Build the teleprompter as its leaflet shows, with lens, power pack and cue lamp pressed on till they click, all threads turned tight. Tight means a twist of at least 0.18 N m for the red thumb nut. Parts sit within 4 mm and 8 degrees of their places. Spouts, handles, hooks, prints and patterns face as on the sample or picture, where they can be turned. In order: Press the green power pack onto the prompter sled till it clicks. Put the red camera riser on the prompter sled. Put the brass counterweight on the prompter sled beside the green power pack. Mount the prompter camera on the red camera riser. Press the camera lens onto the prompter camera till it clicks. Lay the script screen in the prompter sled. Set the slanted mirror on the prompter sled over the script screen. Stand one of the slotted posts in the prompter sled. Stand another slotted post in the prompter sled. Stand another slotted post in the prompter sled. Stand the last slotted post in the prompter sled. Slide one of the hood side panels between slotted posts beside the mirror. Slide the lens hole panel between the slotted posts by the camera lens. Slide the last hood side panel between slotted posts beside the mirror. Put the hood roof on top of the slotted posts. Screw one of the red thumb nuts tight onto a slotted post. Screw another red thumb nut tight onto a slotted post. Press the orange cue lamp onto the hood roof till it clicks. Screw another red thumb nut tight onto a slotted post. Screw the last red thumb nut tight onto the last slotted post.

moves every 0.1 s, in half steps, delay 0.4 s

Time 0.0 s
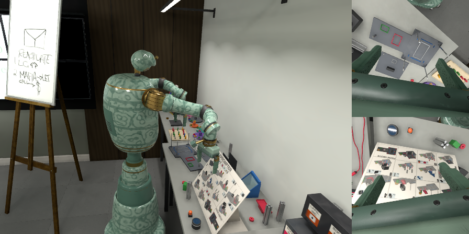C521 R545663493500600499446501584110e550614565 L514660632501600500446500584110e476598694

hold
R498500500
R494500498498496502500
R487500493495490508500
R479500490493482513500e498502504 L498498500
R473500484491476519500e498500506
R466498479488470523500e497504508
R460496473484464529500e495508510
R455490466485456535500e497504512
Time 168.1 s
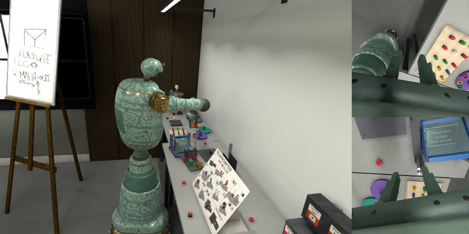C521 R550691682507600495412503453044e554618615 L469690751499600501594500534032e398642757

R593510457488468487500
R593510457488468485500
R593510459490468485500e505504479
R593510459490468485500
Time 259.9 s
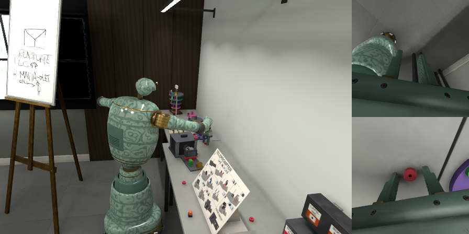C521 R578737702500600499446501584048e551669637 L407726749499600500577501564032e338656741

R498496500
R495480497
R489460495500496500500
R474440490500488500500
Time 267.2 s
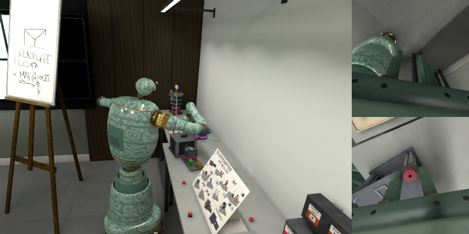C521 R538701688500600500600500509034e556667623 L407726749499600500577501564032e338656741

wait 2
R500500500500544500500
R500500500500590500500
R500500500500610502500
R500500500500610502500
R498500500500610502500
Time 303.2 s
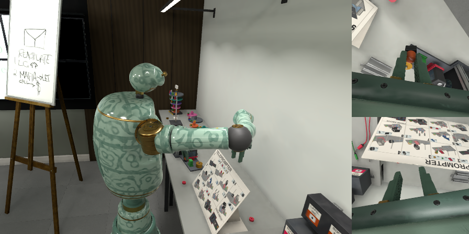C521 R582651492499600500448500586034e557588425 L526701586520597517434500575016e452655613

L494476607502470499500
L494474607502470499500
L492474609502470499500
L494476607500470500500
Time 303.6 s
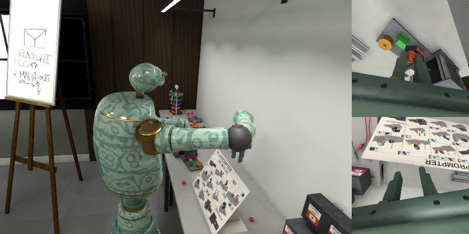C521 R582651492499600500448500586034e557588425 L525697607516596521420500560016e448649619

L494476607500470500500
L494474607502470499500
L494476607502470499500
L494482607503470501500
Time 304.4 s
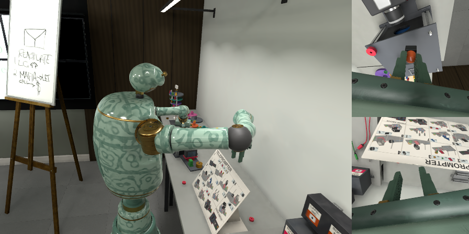C521 R582651492499600500448500586034e557588425 L522687652506596526402500520016e447637627

L495526558502484499500
L496528535503490501500
L498520515
hold
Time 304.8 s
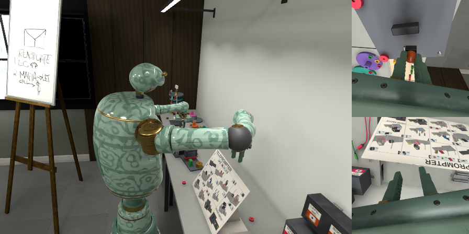C521 R582651492499600499448500586034e557588425 L521688676499597526400500496016e458635626

hold
hold
hold
hold
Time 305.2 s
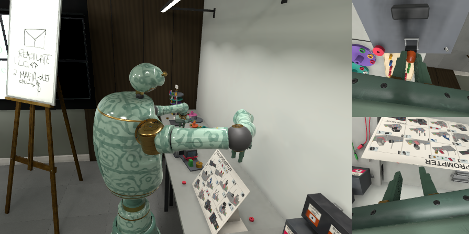C521 R582651492499600499448500586034e557588425 L520692681498596527400500491016e462635625

L502500499
hold
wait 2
L497506497499498498500
L497514497
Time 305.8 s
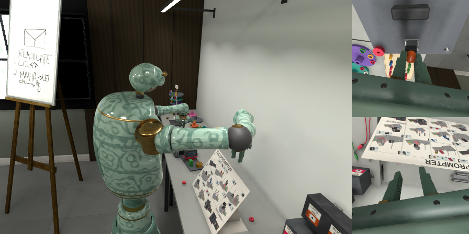C521 R582651492499600499448500586034e557588425 L521692681498596527400500492016e462635625

L497514499499498498500
L499510498
L499508498
L500506500
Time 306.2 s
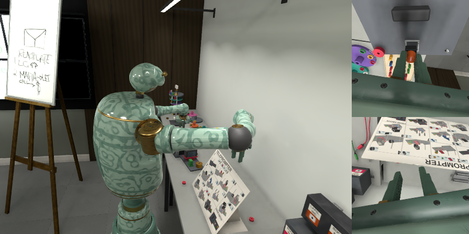C521 R582651492499600500448500586034e557588425 L520693680498596527400501491016e462635625

L498506501
L500504500
L500506500
L500508500
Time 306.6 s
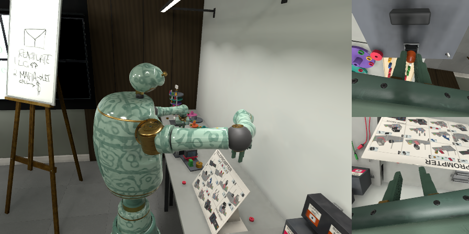C521 R582651492499600499448500586034e557588425 L520696680498596526400501490016e462636624

L498510501
L498512501
L500512500498500501500
hold
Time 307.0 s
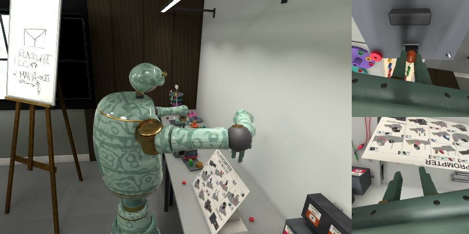C521 R582651492499600500448500586034e557588425 L520696680498596527400501490016e462636624

hold
L500510500
hold
L500504500
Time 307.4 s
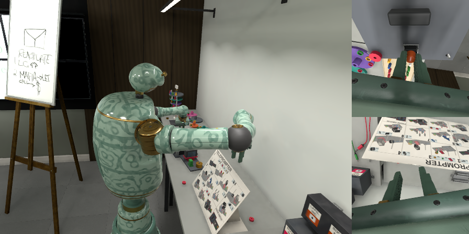C521 R582651492499600500448500586034e557588425 L520697680498596526400500490015e463636624

L499498498499500498512
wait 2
L500496500
L500494500
L500480500
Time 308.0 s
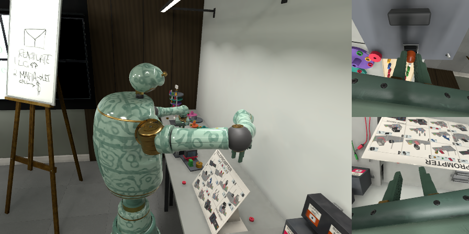C521 R582651492499600499448500586034e557588425 L520697680498596526400500491027e462636624

L499462496
L500446479498502501500
L499446458497504499520
L501474430496504499500
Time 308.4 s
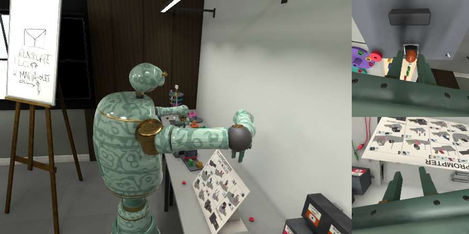C521 R582651492499600499448500586034e557588425 L520696680498597526400501490027e462636624

L500508408494506502500
L501526397492508502500
L502530392492508500500
L502530392492506500500
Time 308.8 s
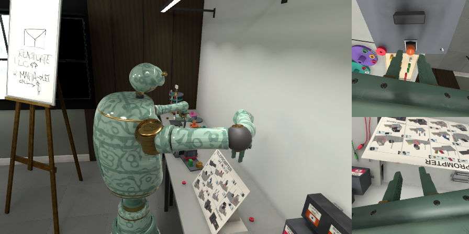C521 R582651492499600499448500586034e557588425 L520686674499597526400501492047e456635626

L500532393492506500500
L502532394492508500500
L501534395492508502500
L501536397492508502500
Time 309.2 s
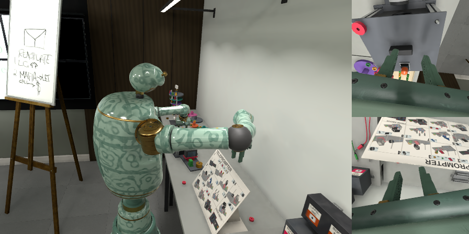C521 R582651492499600499448500586034e557588425 L521690656500598522400501497047e451639625

L501538397492508500500
L502538399492506500500
L501538397492506500500
L502536399494508500500
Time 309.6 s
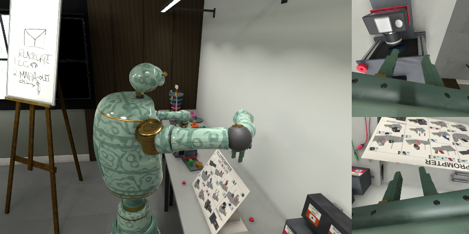C521 R582651492499600499448500586034e557588425 L522696634500598517400500502047e449643623

L502536399494508500500e513540462
L502536399494508500500
L502536399494508500500
L500538399494506500500
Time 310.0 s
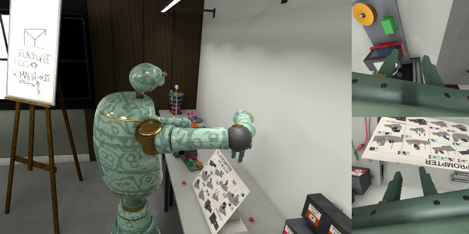C521 R582651492499600499448500586034e557588425 L522706610501599512400500508047e451651617

L502536399494506500500
L502536399494508500500
L500536401494508502500
L501536410494506502500
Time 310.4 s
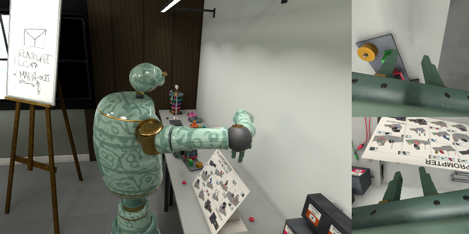C521 R582651492499600499448500586034e557588425 L523714589501600507401500513047e454659608

L501536422494506500500
L500536446
L500530466497502499500
L501518483
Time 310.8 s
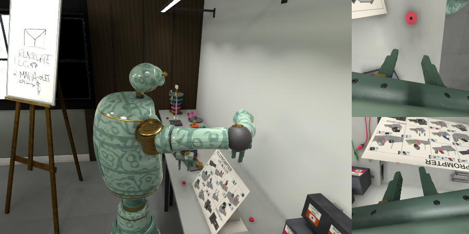C521 R582651492499600499448500586034e557588425 L523721570501600504402500518047e457665600

hold
hold
L498498501
L498502501
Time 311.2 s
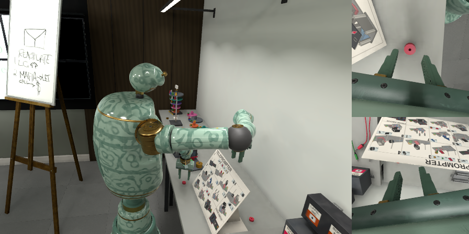C521 R582651492499600499448500586034e557588425 L523729557501600501402500521047e460669591

L499514503
L501526502
L501530502
L500526500
L498514501
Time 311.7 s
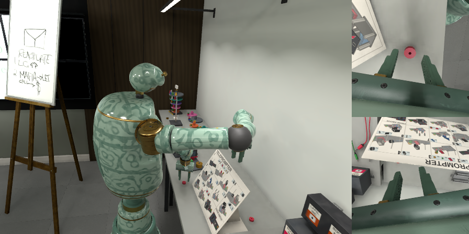C521 R582651492499600500448500586034e557588425 L523730557501600501402501521047e459669591

hold
hold
hold
L502500499500502500484
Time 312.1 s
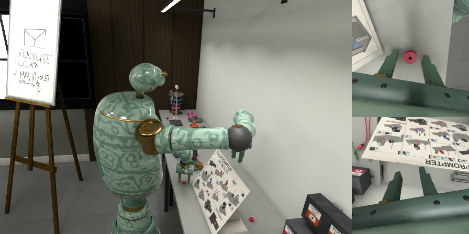C521 R582651492499600500448500586034e557588425 L523735557501600501402501521047e459670590

L502500499501502502460
L502498499500500500464
hold
hold
L498496501
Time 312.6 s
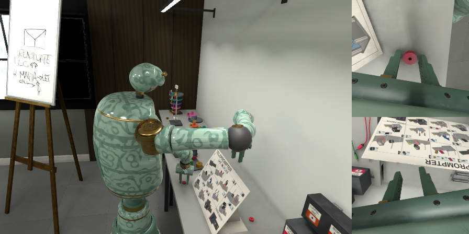C521 R582651492499600500448500586034e557588425 L524736557501600500402501522025e459670590

L498482507500498500500
L497464518500494500500
L492452540501488502500
L486450563501480502500
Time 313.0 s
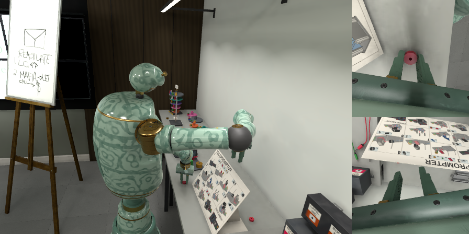C521 R582651492499600500448500586034e557588425 L524735557501600500402501521024e460670590

L484452583500474500500
L481454594500470500500
L481456598501468502500
L481458598501468502500
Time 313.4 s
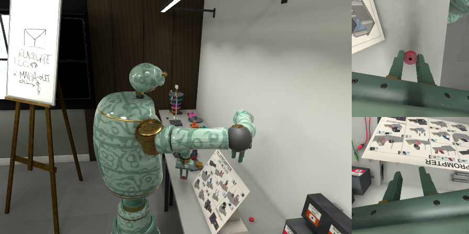C521 R582651492499600500448500586034e557588425 L522726565500600501401500513024e457667596

L483458598500468500500
L481458600500468500500
L481456598500468500500
L481456598500468500500
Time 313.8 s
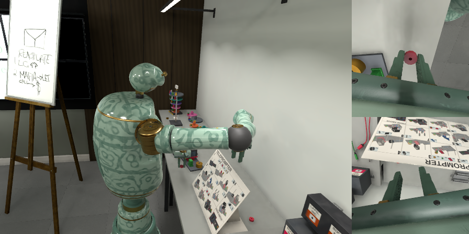C521 R582651492499600500448500586034e557588425 L518717585500600501400500490024e449660608

L481456598500468500500
L481456600501468502500
L481456600501468502500e479458527
L481458598500468500500e480462523
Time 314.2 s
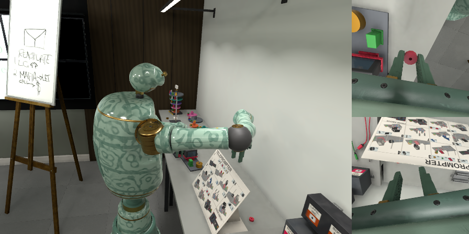C521 R582651492499600500448500586034e557588425 L515709603501600500405501470024e444653616

L479464599502468499500e483466520
L478470603502466499500
L479478605500466500500
L480484605500466500500
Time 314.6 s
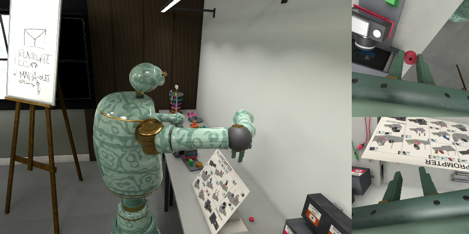C521 R582651492499600500448500586034e557588425 L511700625500600500414500448024e439643623

L480488605503466501500
L480488605503466501500
L480490596502470499500
L483490587502472499500
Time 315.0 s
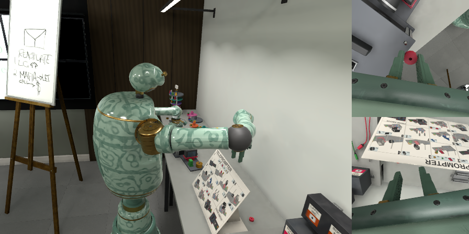C521 R582651492499600500448500586034e557588425 L506694647500600499430500429024e436636627

L487492567503478501500
L492494547503484501500
L495498525
hold
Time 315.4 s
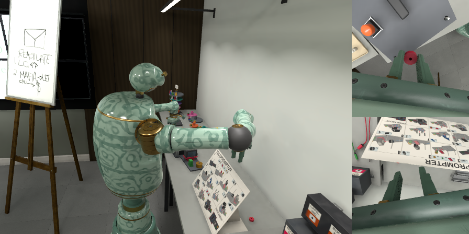C521 R582651492499600500448500586034e557588425 L502692668500600499449500414024e440634628

hold
hold
L497522499
L497542497500498500500
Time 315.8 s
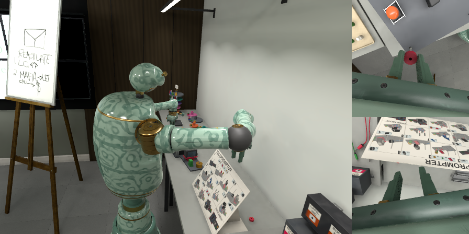C521 R582651492499600499448500586034e557588425 L501691676500600500457500410024e446632629

L497538497
L499520498
L497510499
L499508498
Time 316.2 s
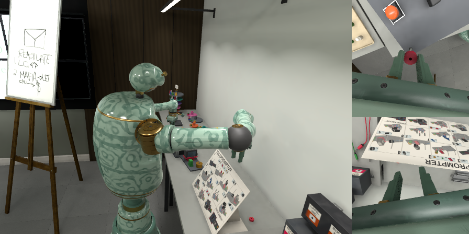C521 R582651492499600500448500586034e557588425 L500694676500600500457500410024e446633629

L500508500
L500508500
hold
hold
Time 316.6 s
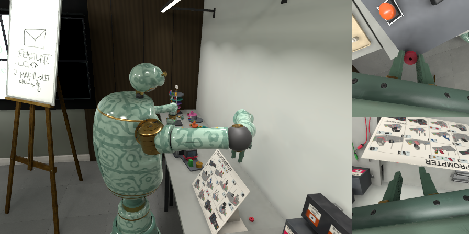C521 R582651492499600500448500586034e557588425 L500698676500600501458500409024e447635627

hold
L499500498500544500500
L499500498500588500500
L499500498500608500500
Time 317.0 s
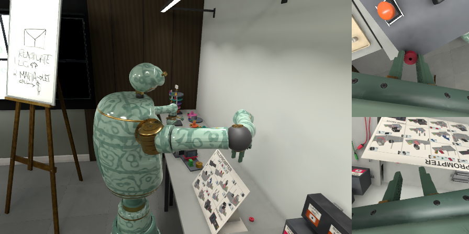C521 R582651492499600499448500586034e557588425 L500700676500600501458500409024e447636627

L499500498500608500500
L499500498500608500500
L499500498500608500500
L499500498500608500500
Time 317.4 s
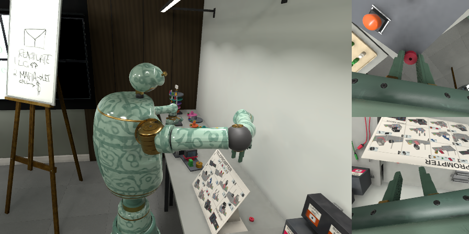C521 R582651492499600499448500586034e557588425 L500700676500600501426500433024e447636627

L499498498498608501500
L499500498498608501500
L499500498500608500500
L499500498500608500500
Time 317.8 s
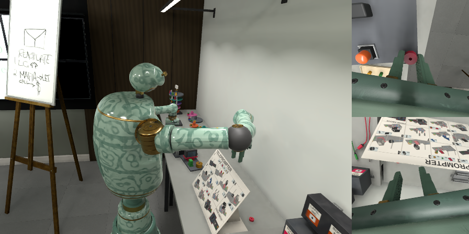C521 R582651492499600499448500586034e557588425 L500700676500600501401500516024e447636627

L499500498500608500500
L497500499500608500500
L497500499501608502500
L497500499501610502500
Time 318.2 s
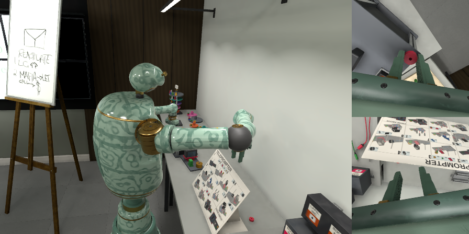C521 R582651492499600499448500586034e557588425 L500700676500600501434499575024e447636627

L497500499501610502500
L497500499501608502500
L498500501501608502500
L498500501500608500500
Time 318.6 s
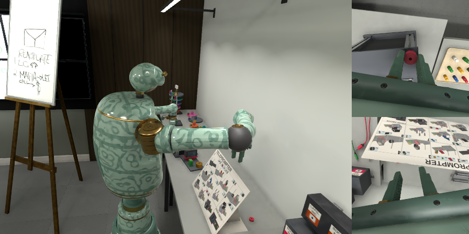C521 R582651492499600499448500586034e557588425 L500700676500600501517499599024e447636627

L498500501500608500500
L498500501501610502500
L498498501502610499500
L500498500500608500500
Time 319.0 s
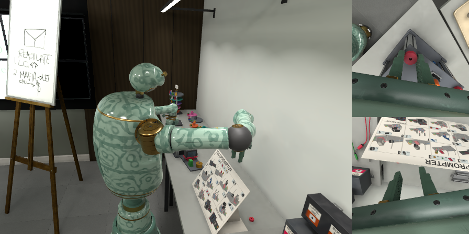C521 R582651492499600500448500586034e557588425 L500700676500600500581499558024e447636627

L500500500500608500500
L500500500502608499500
L500500500502606499500
L500500500500608500500
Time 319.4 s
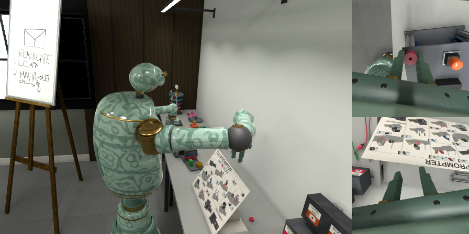C521 R582651492499600499448500586034e557588425 L500700676500600500598500482024e447636627

L500500500500602500510
L500498500500568500509
L500498500500522500500
L500498500500464500500
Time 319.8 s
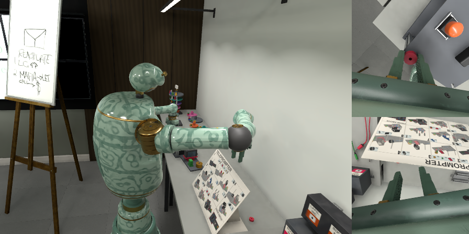C521 R582651492499600500448500586034e557588425 L500700676500600500557500418024e447636627

L498500501500416500500
L497500499502394499500
L499498498502390499500
L500498500500390500500
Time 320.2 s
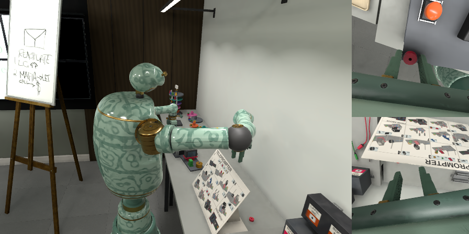C521 R582651492499600499448500586034e557588425 L500700676500600500534500406033e447636627

L500500500500390500500
L500500500500390500500
L499498498500390500500
L499498498500390500500
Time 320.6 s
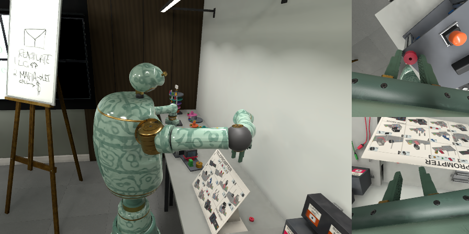C521 R582651492499600499448500586034e557588425 L500700676500600501589500455033e447636627

L498500501500390500500
L498500501500390500500
L500498500500390500500
L499498498500390500500
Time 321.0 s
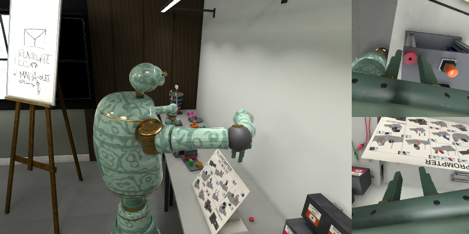C521 R582651492499600499448500586034e557588425 L500700676500600501595500533033e447636627

L499500498500390500500
L500500500500390500500
L500498500500390500500
L500498500500390500500
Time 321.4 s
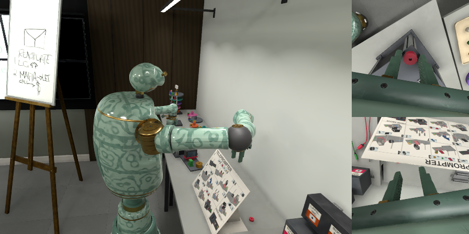C521 R582651492499600499448500586034e557588425 L500700676500600501533499594033e447636627

L498498501502390499500
L499500498502390499500
L499500498500390500500
L500500500499390498500
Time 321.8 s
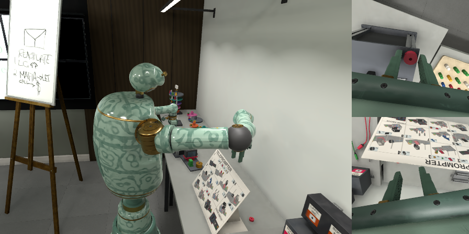C521 R582651492499600499448500586034e557588425 L500700676500600501464499593033e448636627

L500498500499390498500
L498498501500390500500
L497498499500390500500
L499500498500390500500
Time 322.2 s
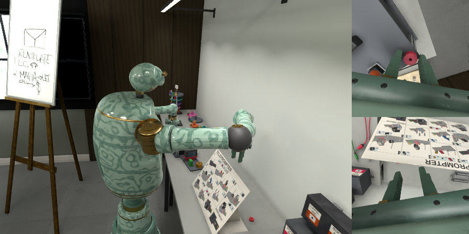C521 R582651492499600499448500586034e557588425 L500700676500600501405500530033e447636627

L500500500500396500500
L500498500500426500500
L500498500500460500480
L499498498500484500500
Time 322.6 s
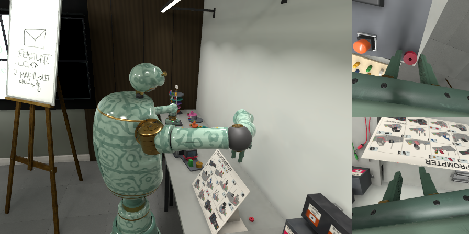C521 R582651492499600499448500586034e557588425 L500700676500600501412500452033e447636627

L499500498500494500500
hold
hold
hold
